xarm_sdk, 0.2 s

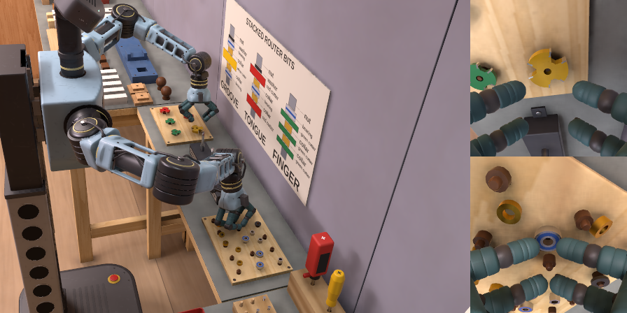R 457 -305 15, 13 -22 -97, 86 50 0, 12, tips 19 -14 109, 19 14 109, -19 9 109, -19 -9 109. L 480 220 62, -2 -17 -98, 99 -13 0, 34, tips 19 26 110, 19 -25 109, -19 -25 109, -19 25 109. Base. Camera 6 -1347 1044, 31 76 -57, 94 -32 9
right.set_servo_cartesian([457.1, -304.9, 15.0, 179.9, 14.7, 120.3])
right.set_gripper_position(88)
right.move_thumb(18.6, -14.2, 109.1)
right.move_index(18.6, 13.5, 108.7)
right.move_middle(-18.6, 8.6, 108.9)
right.move_ring(-18.6, -8.6, 109.0)
left.set_servo_cartesian([480.4, 219.8, 62.1, -179.9, 10.1, 82.6])
left.set_gripper_position(260)
left.move_thumb(18.6, 25.5, 110.0)
left.move_index(18.6, -24.9, 109.1)
left.move_middle(-18.6, -24.9, 109.1)
left.move_ring(-18.6, 24.9, 109.1)
base.move(0.0, 0.0, 0.0)

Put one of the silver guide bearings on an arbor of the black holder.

right.set_servo_cartesian([457.1, -304.9, 14.7, 179.9, 14.8, 120.3])
right.set_gripper_position(89)
right.move_thumb(18.6, -13.2, 108.7)
right.move_index(18.6, 12.8, 108.5)
right.move_middle(-18.6, 5.0, 109.0)
right.move_ring(-18.6, -5.0, 109.0)
left.set_servo_cartesian([480.3, 219.8, 62.3, -179.9, 10.1, 82.6])
left.set_gripper_position(261)
left.move_thumb(18.6, 25.5, 109.6)
left.move_index(18.6, -25.2, 109.2)
left.move_middle(-18.6, -25.2, 109.2)
left.move_ring(-18.6, 25.2, 109.2)
